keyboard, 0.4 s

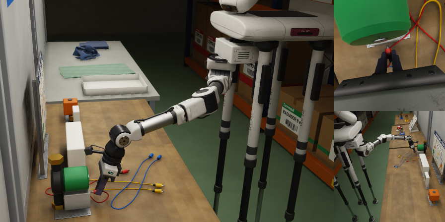R -215 794 1219, -35 93 -8, -24 -1 97, 14. Base. Camera 848, 1 37 93, 100 -4 0

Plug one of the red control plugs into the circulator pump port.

> a13 s3 x14
